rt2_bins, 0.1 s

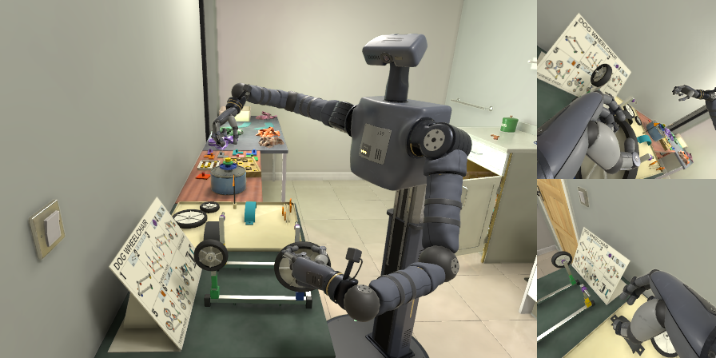R 511 -339 1199, -4 49 -87, 100 6 -1, 33, tips 15 23 125, 24 71 125, 6 71 125, -10 40 66, -22 39 60. L 501 197 1043, -45 -89 1, -89 45 1, 19, tips 17 -23 106, 17 -70 108, 6 -44 75, -10 -41 66, -22 -39 60. Base. Camera 939 869 1523, -41 -84 -35, -90 44 1

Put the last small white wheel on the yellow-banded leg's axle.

0 128 117 115 124 131 116 59 128 121 128 128 135 128 128 135 128 128 128 128 128 128 128 128 128 128 128 128 128 204 128 128 128 128 128 128 128 128 128 128 128 128 128 128 128 128 128 128
